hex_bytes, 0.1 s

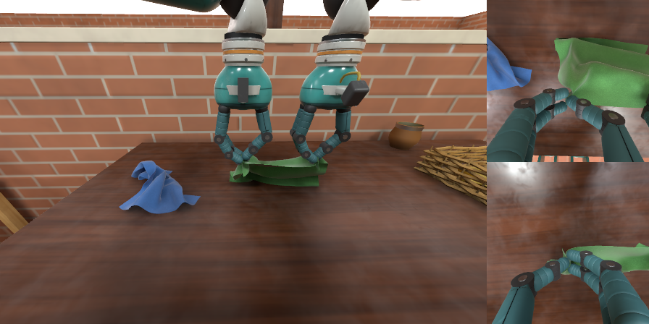R 137 137 283, 0 100 1, -100 0 0, 0, tips 0 -6 142, 12 6 144, -12 7 144. L -1 136 280, 0 100 1, 100 0 0, 0, tips 0 6 142, 12 -7 144, -12 -8 144. Base. Head 0 29. Camera 260, 0 48 88, 100 0 0

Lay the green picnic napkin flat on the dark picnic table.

863805856800800800FFF80080080080080080080080080079B7FB85C800800800FFF800800800800800800800800800800800800800800
